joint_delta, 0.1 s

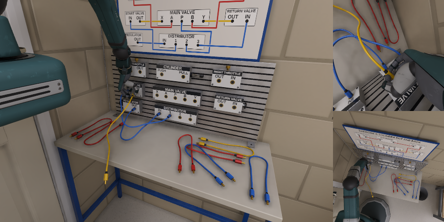R joints -19 63 79 22 -91, 654 166 161, 41 -50 -77, -11 80 -58, 0, tips 17 36 106, 19 56 107, 6 45 62. Torso joints 787. Camera -61 -391 466, 82 42 -39, 47 -88 2

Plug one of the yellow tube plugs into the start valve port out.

R500500500501500499t503520488i504482488m500500500
